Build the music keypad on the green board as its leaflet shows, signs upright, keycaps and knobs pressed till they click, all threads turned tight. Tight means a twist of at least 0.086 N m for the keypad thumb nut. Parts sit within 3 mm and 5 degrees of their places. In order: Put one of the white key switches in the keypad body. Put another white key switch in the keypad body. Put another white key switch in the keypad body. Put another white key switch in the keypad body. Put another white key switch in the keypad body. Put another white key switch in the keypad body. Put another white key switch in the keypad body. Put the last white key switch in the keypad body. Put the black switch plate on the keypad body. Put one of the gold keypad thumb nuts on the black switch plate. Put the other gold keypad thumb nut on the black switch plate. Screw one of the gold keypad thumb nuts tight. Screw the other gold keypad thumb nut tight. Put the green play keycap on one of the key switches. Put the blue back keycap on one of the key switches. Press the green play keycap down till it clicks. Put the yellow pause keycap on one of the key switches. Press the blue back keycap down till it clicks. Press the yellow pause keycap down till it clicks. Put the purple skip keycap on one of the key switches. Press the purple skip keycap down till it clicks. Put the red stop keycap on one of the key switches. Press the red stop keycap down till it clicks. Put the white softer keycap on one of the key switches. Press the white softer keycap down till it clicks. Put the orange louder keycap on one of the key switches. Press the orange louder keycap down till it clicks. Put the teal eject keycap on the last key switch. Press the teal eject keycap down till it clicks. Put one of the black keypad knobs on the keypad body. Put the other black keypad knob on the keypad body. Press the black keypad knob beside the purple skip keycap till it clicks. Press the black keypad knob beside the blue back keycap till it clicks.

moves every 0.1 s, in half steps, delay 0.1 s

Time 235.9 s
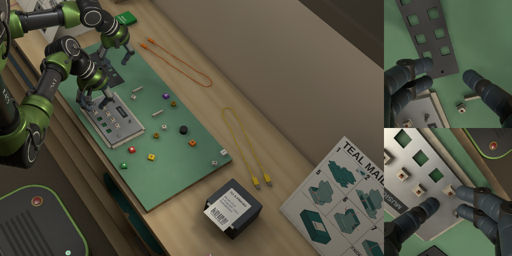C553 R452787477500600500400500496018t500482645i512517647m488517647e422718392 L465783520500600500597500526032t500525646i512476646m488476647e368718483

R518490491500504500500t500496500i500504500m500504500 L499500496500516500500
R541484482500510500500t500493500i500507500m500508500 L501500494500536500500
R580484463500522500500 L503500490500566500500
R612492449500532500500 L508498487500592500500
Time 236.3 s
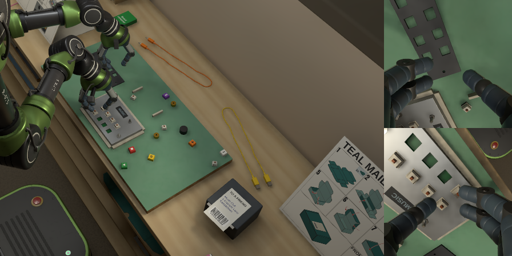C553 R457785475500600500400500500028t500477645i512521647m488522647e422718391 L465783520500600500599500514032t500525646i512476646m488476647e368718483

R633496441500538500500 L512498486499610498500
R640498437502540499500 L514496485499618498500
R643498438500540497500 L514498485499620498500
R644500435499540498500 L512498483499620498500
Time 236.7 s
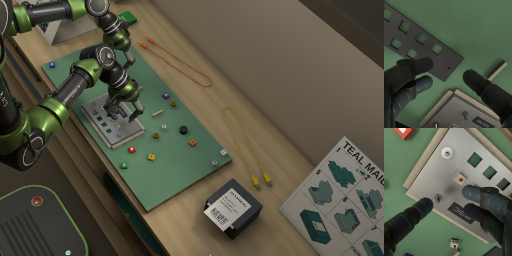C553 R482785465499600501403499524033t500475645i512524647m488525647e424718393 L467783517499600501584501446032t500525646i512476646m488476647e375716488

R644500435499542498500 L511498484499620498500
R644498435499542498500 L511496484498620501500
R643498438498542497500 L511496484498620501500
R643498438498540497500 L511496484498620501500
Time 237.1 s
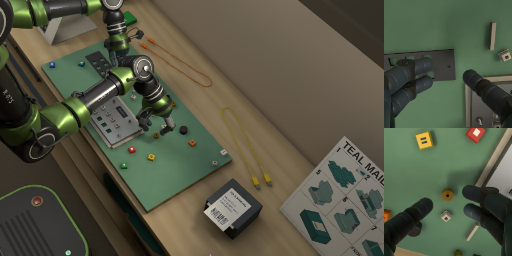C553 R506785454499600500412499547033t500475645i512524647m488525647e432717400 L469783515500600501529501404032t500525646i512476646m488476647e387712493

R645502437499540498500 L510498483498620501500
R644508435500540497500 L510496483502620499500
R644518435500542497500 L508494481512614489500
R639528439499540498500 L506490481521610474500
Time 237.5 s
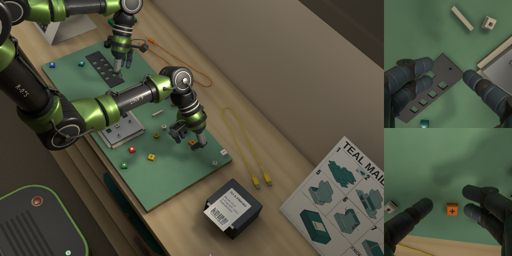C553 R528786445499600501423499564033t500475645i512524647m488525647e443715405 L471783512502600501468501405032t500525646i512476646m488476647e397707496

R613530448499534498500 L503490480528612467500
R581526462499524498500 L504488482529618468500
R543516478 L505492484528626481500
R520506490 L508494484525632496500
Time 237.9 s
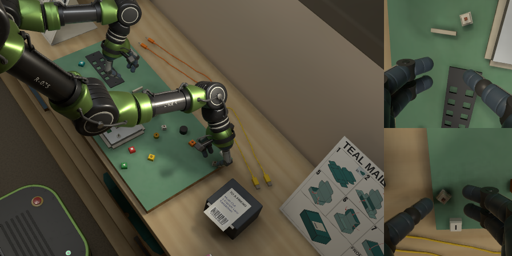C553 R547792436499600500437499578033t500475645i512524647m488525647e464705412 L473781509525597508414526456032t500525646i512476646m488476647e391711488

L511500484519632516500
L514504485514628532500
R498498501 L514508485510618543500
L514508485506612545500
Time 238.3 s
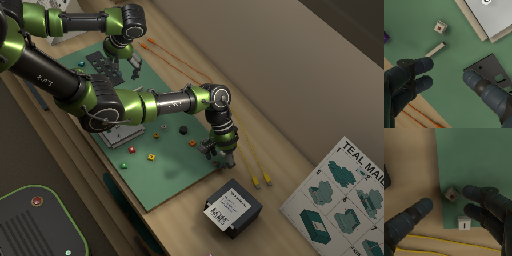C553 R548792435499600500437500578033t500475645i512524647m488525647e465705412 L475782507518598502404517521032t500525646i512476646m488476647e396709486

L511504484507612532500
L508500484505614516500
L505498484502618506500
L505498484501620502500
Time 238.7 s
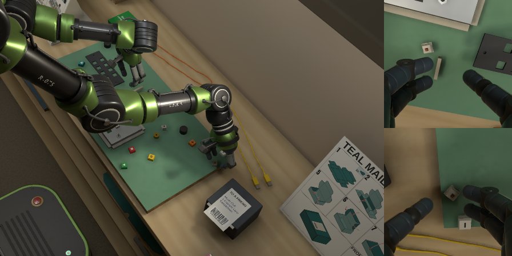C553 R548792436499600500437500578033t500475645i512524647m488525647e465705412 L477783504500600499436501577032t500525646i512476646m488476647e405705483

L505498486502620499500
L506498485502620499500
L508498487502618499500
L509500486502620499500
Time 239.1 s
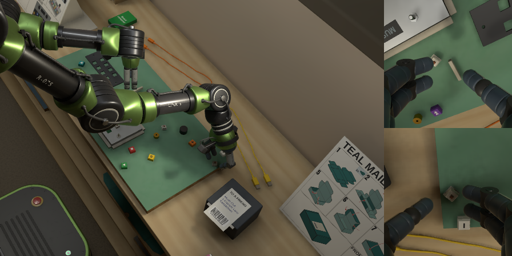C553 R548792436500600500437500578033t500475645i512524647m488525647e465705412 L478783502499600499502501600032t500525646i512476646m488476647e395710480

L508510484500620497500
L508522484500620497500
L506534485499618498500
L508538487499614498500
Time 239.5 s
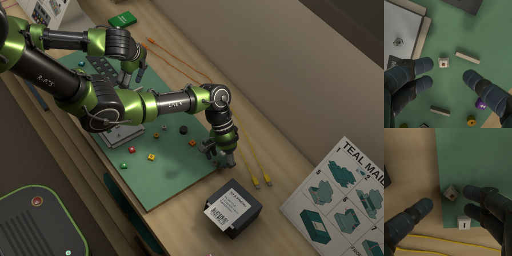C553 R548792436500600500437500578033t500475645i512524647m488525647e465705412 L480786499498600500573501569032t500525646i512476646m488476647e383714480

L507536490498596497500
L505530494499570496500
L503518498499540496500
hold
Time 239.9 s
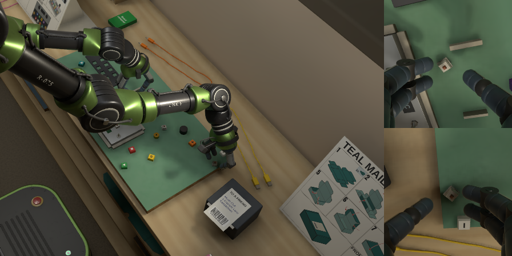C553 R548792436500600500437500578033t500475645i512524647m488525647e465705412 L482791497499600500595501531032t500525646i512476646m488476647e382715481

L499500498499506498500
hold
hold
hold
hold
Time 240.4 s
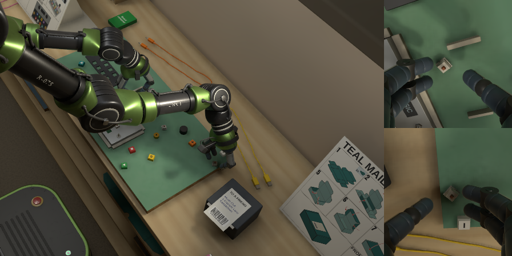C553 R548792436500600500437500578033t500475645i512524647m488525647e465705412 L482792497500600500597500526032t500525646i512476646m488476647e381715481

hold
R496496501
hold
R496496501
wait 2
L497512502t500494500i500504500m500505500
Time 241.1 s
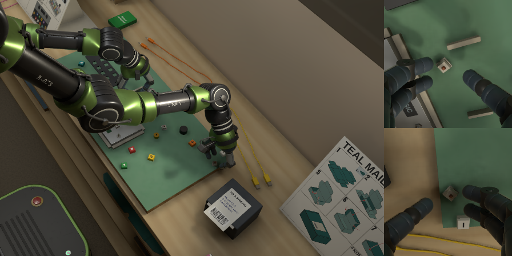C553 R548792436500600500437500578033t500475645i512524647m488525647e465705412 L482792497500600500597500526032t500525646i512476646m488476647e381715481

L497522502
L497528502t500494500i500504500m500505500
L497524500t500494500i500504500m500505500
L496516501t500494500i500504500m500505500
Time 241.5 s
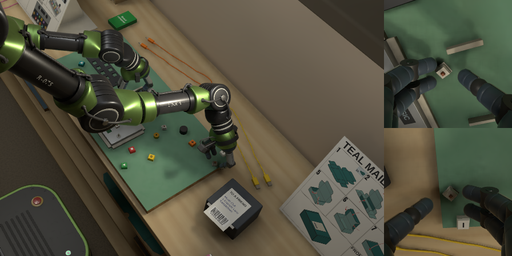C553 R548792436500600500437500578033t500475645i512524647m488525647e465705412 L482795497500600500597500526022t500519646i512480646m488481647e382715481

Lt500494500i500504500m500505500
Lt500494500i500504500m500505500
Lt500494500i500504500m500505500
Lt500494500i500504500m500505500
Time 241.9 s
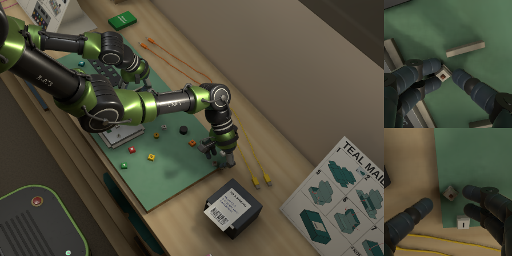C553 R548792436500600500437500578033t500475645i512524647m488525647e465705412 L482797498500600500597500526009t500512646i512485646m488487647e383714482

Lt500500499i500504500m500500499
L496496498t500496498i500501499m500503498
L496490498t500493497i500503499m500505498
L497474500
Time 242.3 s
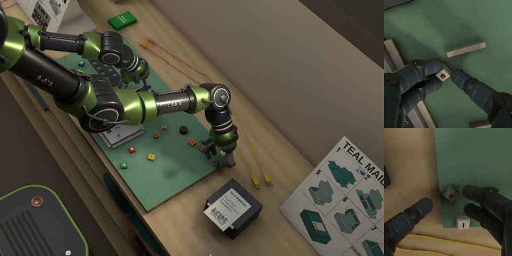C553 R548792436500600500437500578033t500475645i512524647m488525647e465705412 L482796497500600500597500526007t500511646i512486647m488487646e383715482

L496462498500498500500i500504499
L487454490500488500500t500495498i500505498
L475452476500470500500
L455458456498444501500
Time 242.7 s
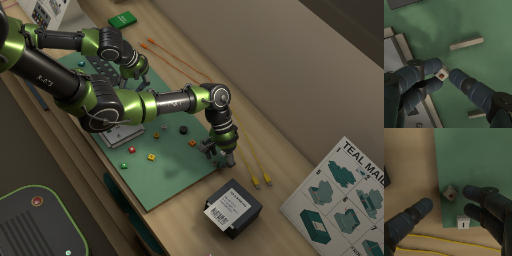C553 R548792436500600500437500578033t500475645i512524647m488525647e465705412 L480789496500600500595500532006t500509645i512485647m488488647e379716480

L436466438500420500500
L425478429500404500500
L421488424502398499500
L421502424501396502500
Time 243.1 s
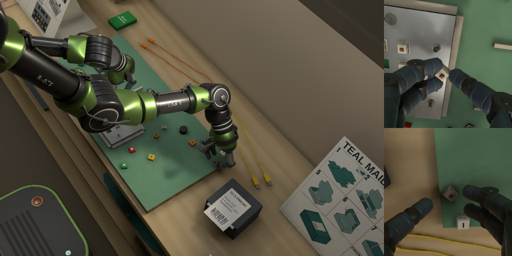C553 R548792436500600500437500578033t500475645i512524647m488525647e465705412 L469785485500600499567500574006t500510645i512485646m488488647e371717477

L422514426501398502500
L436522438501416502500
L451522454501438502500
L471516474501464502500
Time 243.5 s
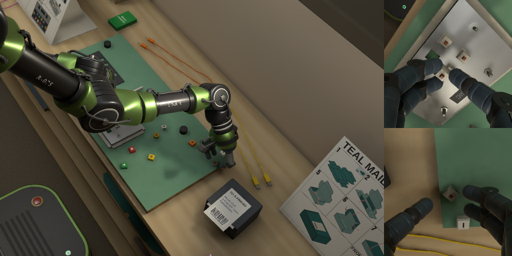C553 R548792436500600500437500578033t500475645i512524647m488525647e465705412 L458788475501600500526500597006t500510645i512485646m488488647e370717475

L486508488
hold
hold
L497500500498500501500
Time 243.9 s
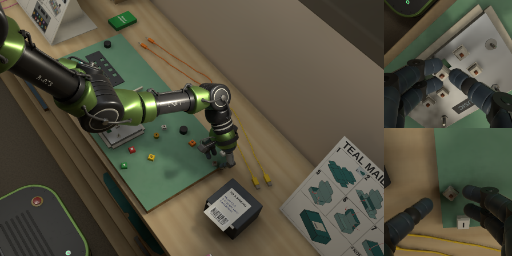C553 R548792436500600500437500578033t500475645i512524647m488525647e465705412 L456789472500600500515500599006t500510645i512485646m488488647e370717474

hold
hold
L497502500500502500500
L498506501500508500500
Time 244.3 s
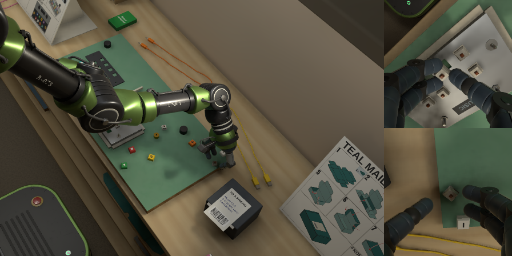C553 R548792436500600500437500578033t500475645i512524647m488525647e465705412 L456789472500600500515500599006t500510645i512485646m488488647e371717474

L500510500500514500500
L500512500499516498500
L500512500499514498500
L498512501
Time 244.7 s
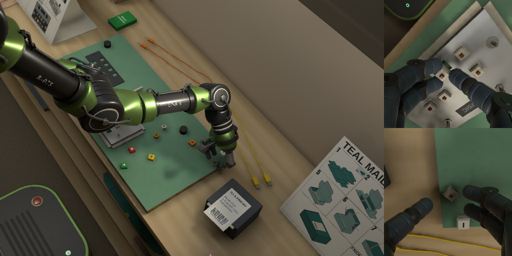C553 R548792436500600500437500578033t500475645i512524647m488525647e465705412 L456791472500600500523500597006t500510645i512485646m488488647e370717475

L498510501
hold
L500504500
hold
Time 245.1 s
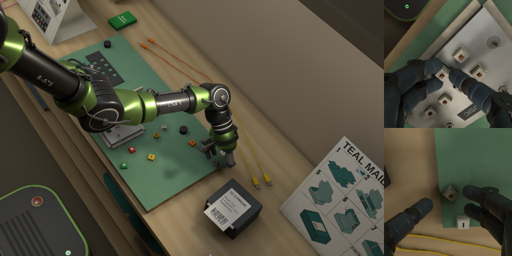C553 R548792436500600500437500578033t500475645i512524647m488525647e465705412 L456793472500600499525501597006t500509645i512485646m488488647e370717475

L497502500
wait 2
R499508498499502498500t500505500i500494500m500495500 L497502500500502500500t500498499i500503499m500503499
R498518497 Lt500499500i500501500m500501500
R498524497t500505500i500494500m500495500 Lt500501500i500499500m500499500
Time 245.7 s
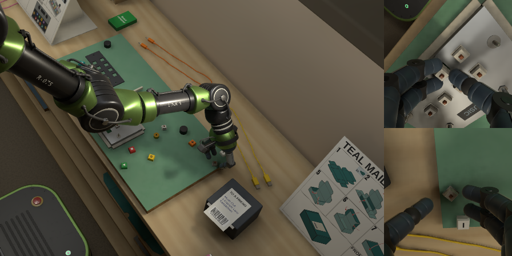C553 R548792436500600500437500578031t500476645i512523647m488524647e465704412 L457793472500600500525500597006t500509645i512485646m488488647e370717475

R499520498t500505500i500494500m500495500 Lt500503500i500497500m500497500
R499512498t500505500i500494500m500495500 Lt500504500i500496500m500496500
Rt500505500i500494500m500495500 L497500500t500508500i500495500m500495500
Rt500505500i500494500m500495500 L497492500t500509500i500495500m500495500
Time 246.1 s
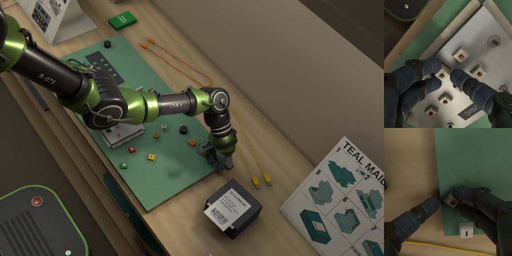C553 R548796435500600499438500578017t500482645i512515647m488517647e467703413 L457793472500600500525500597010t500511645i512483646m488486646e370717475

Rt500505500i500494500m500495500 L496482501t500508500i500495500m500495500
Rt500505500i500494500m500494500 L497468500t500503500i500499500m500499500
Rt500501500i500496500m500497500 L497462500t500500501i500503500m500501500
R497492500t500503498i500497498m500497498 L497470500t500498500i500505500
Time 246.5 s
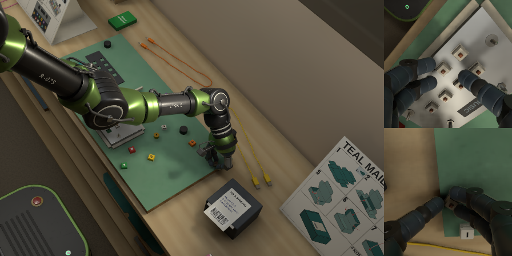C553 R548796435500600500438500578007t500487646i512510648m488513647e467703413 L456790472500600500525500597023t500520645i512478646m488481646e369718475

R498486501t500506497i500496497m500496497
R498474501m500496498 Lt500499500i500502500
R497466500t500506498m500495499
R496470498i500497499m500496499
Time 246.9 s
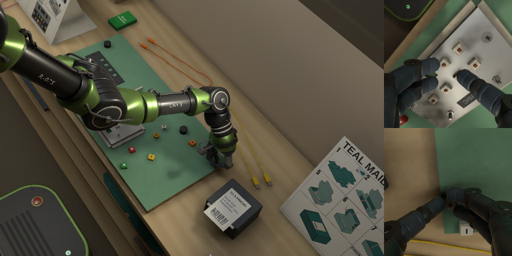C553 R548794435500600500438500578000t500491644i512506645m488510646e466704412 L456787472500600500525500597019t500518645i512483646m488482646e369718475

Ri500498500
R497492500t500499502i500500502m500499501
Rt500500502i500499502m500498501
Rt500501502i500499501m500497501
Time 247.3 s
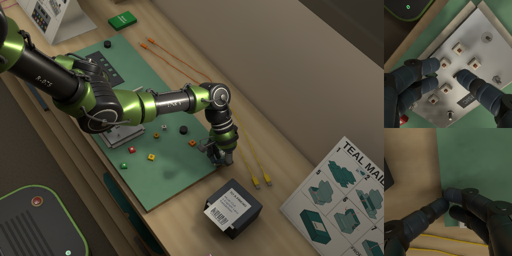C553 R548791435500600500438500578000t500493644i512505646m488508645e465705412 L456787472500600500525500597019t500518645i512483646m488482646e369718475

Rt500500501m500500501
Rt500504498i500496498m500497499
Rt500506497i500495498m500496498
Ri500496498
Rt500502499i500498499m500499499
Rm500499500 L497494500
L497486500
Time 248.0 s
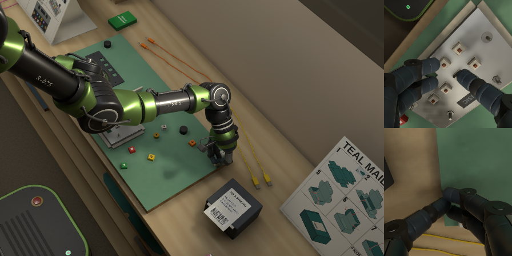C553 R548791435500600500438500578000t500495644i512503646m488504646e465705412 L456787472500600500525500597019t500518645i512483646m488482646e369718475

L497474500
L497464500
L497466500
hold
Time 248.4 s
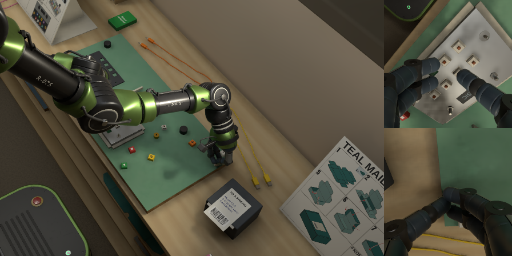C553 R548791435500600500438500578000t500494645i512503646m488505646e465705412 L456783472500600500525500597019t500518645i512483646m488482646e368718475

hold
L498498501
hold
hold
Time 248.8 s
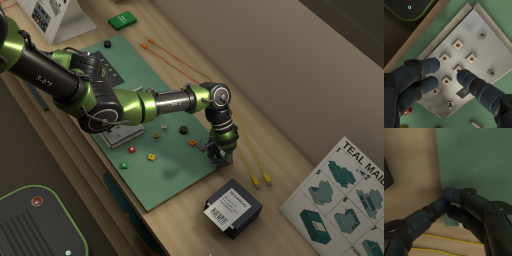C553 R548791435500600500438500578000t500494645i512503646m488505646e465705412 L456781472500600500525500597019t500518645i512483646m488482646e368718475

R500500500500484500500t500501500i500499500m500500499 L497498522500508500500t500506500i500494500m500494500
R500502500500468500500t500495500i500506500m500506500 L496500551500518500500t500515500i500485500m500486500
R501504502500454500500t500485501i500514500m500515501 L490506597500534500500t500520500i500480500m500480500
R501502502502454499500t500483501i500518500m500519501 L489512636500546500500
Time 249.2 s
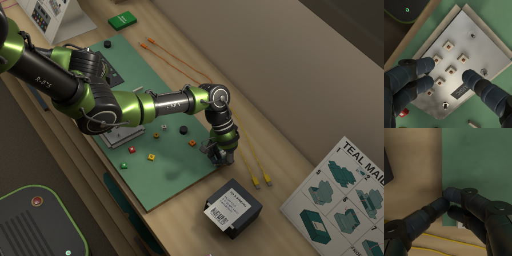C553 R549792435500600500427500568003t500489645i512508646m488510646e463706410 L456781480499600499534501594044t500531646i512470647m488470647e365718476

R501500502502466499500t500485501i500516501 L487524662502556499500m500491500
Rt500492500 L488532671500560497500
R500498500i500505500 L488540674502560496500
L487542670502558496500
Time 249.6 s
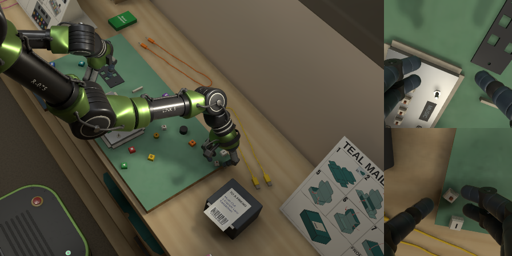C553 R549792436500600500418500557032t500475646i512523647m488524647e461708409 L455786507499600498563502577060t500539645i512462646m488462647e360718479

L489536643505548496500
L492528606503536498500
L496518561503522498500
L496508528
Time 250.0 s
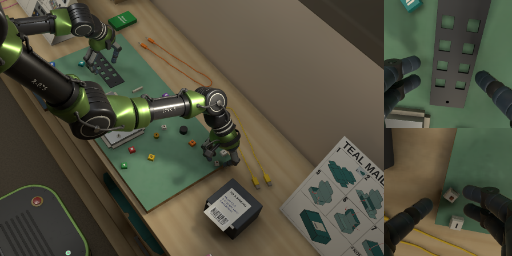C553 R549792436500600500418500557033t500474646i512524647m488525647e461708409 L454792527499600499580501560060t500539645i512462646m488462647e363718481

hold
hold
hold
R500510500t500504500i500496500m500496500
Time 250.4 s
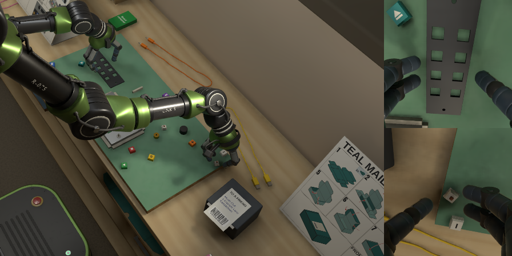C553 R549792435500600500418500557033t500474646i512524647m488525647e461708409 L453792528500600500581500559060t500539645i512462646m488462647e363718481

R503522500t500505500i500495500m500495500
R501526502t500505500i500495500m500495500
R500522500t500505500i500495500m500495500
Rt500505500i500495500m500495500
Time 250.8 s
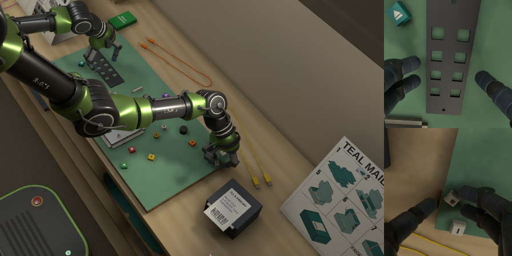C553 R550796436500600500418500557022t500480646i512519647m488519647e463706410 L453792528500600500581500559060t500539645i512462646m488462647e363718481

R497506500t500505500i500495500m500495500
Rt500505500i500495500m500495500
Rt500505500i500495500m500495500
Rt500505500i500495500m500495500
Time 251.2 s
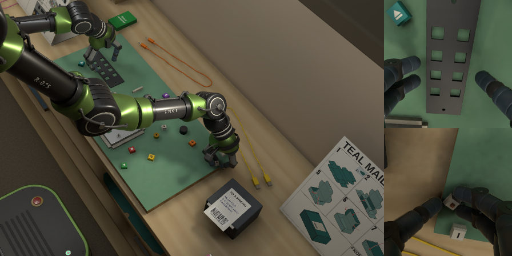C553 R549797436500600500418500557012t500485646i512514647m488514647e464706410 L453792528500600500581500559060t500539645i512462646m488462647e363718481

R499498498t500501500i500495500m500495500
R497496500t500503499i500498499m500498499
R492494503t500506497i500496498m500496498
R483490508i500497498m500497498
R472484513t500507497i500496498m500496498
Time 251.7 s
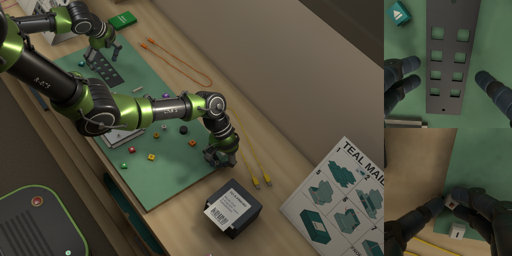C553 R549796436500600500418500557007t500487645i512512647m488512647e463706410 L453792528500600500581500559060t500539645i512462646m488462647e363718481

R459474518t500506498
R452464523500502500500
R456456521500514500500
R459454516500532500500
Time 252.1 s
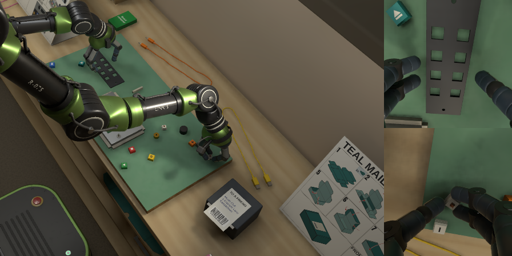C553 R543792439500600500418500558007t500488645i512512646m488512646e457709409 L453792528500600500581500559060t500539645i512462646m488462647e363718481

R452460516500562500500
R439468518500588503500
R430480523498604501500
R425488523498610501500
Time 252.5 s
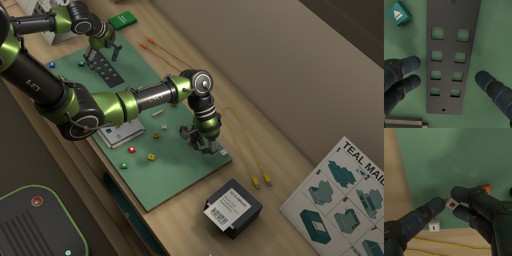C553 R533785443500600501452500588007t500488645i512512646m488512646e454710411 L453792528500600500581500559060t500539645i512462646m488462647e363718481

R422496523498612501500
R422496523503612500500
R423494520519606488500
R419490518536600475500
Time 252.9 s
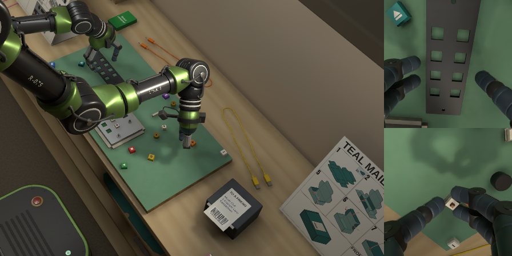C553 R522785447502600501507498600007t500488645i512512646m488512646e454709413 L453792528500600500581500559060t500539645i512462646m488462647e363718481

R418488517547604472500
R418486517549614478500
R420490520542624496500
R421496521534632515500
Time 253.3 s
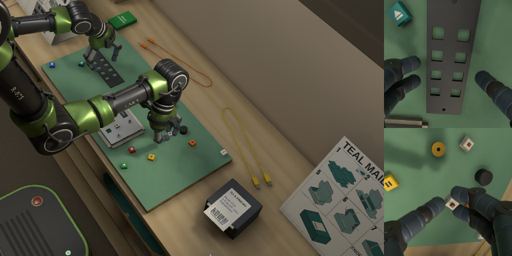C553 R509783451524595518561471574007t500488645i512512646m488512646e439716403 L453792528500600500581500559060t500539645i512462646m488462647e363718481

R425502523521630532500
R426506525508624544500
R428510527494610552500
R428510527485600554500
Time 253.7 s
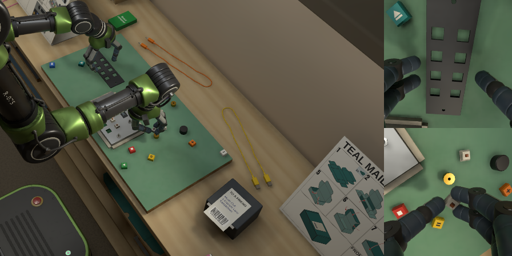C553 R496783455520597511597479509007t500488645i512512646m488512646e433717398 L453792528500600500581500559060t500539645i512462646m488462647e363718481

R426508525488598541500
R424504525495604524500
R421502521500610510500
R420500523502612503500
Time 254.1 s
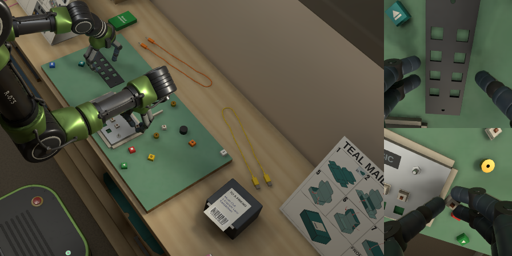C553 R484785459501600499588499453007t500488645i512512646m488512646e433717398 L454792528500600500581500559060t500539645i512462646m488462647e363718481

R421498521503614500500
R422500523502614499500
R424506525502614499500
R427516522503610498500
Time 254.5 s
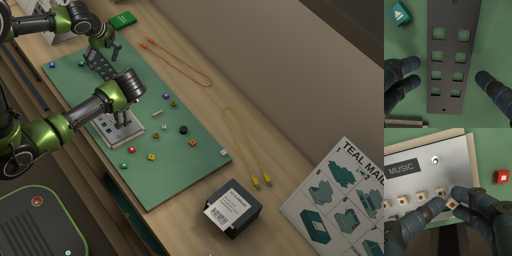C553 R470785463500600498540498408007t500488645i512512646m488512646e420718387 L453792528500600500581500559060t500539645i512462646m488462647e363718481

R439522518503592498500
R454522515506568498500
R474514509504538499500
R486508505
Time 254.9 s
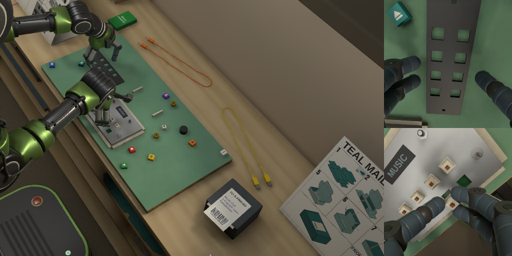C553 R460789466500600499488499401007t500488645i512512646m488512646e414717377 L453792528500600500581500559060t500539645i512462646m488462647e363718481

R496502501502506499500
hold
R499500498
hold
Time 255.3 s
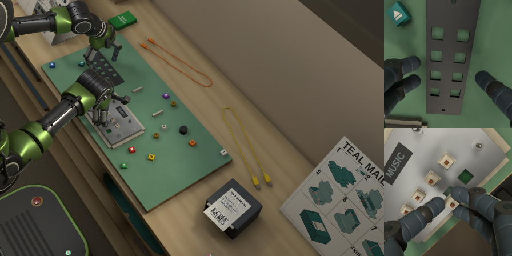C553 R460789466500600500485500401007t500488645i512512646m488512646e414717376 L453792528500600500581500559060t500539645i512462646m488462647e363718481

R499502498
R500506500
R500510500
R501512502
R500514500500502500500
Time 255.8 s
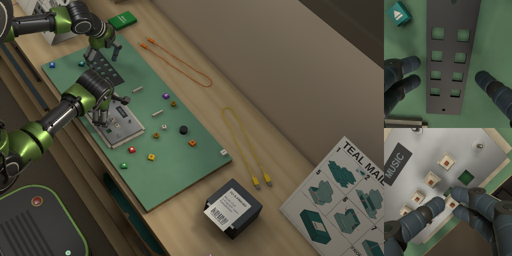C553 R460790466500600500486500401007t500488645i512512646m488512646e414717376 L453792528500600500581500559060t500539645i512462646m488462647e363718481

R500512500
R499510498
R499506498
hold
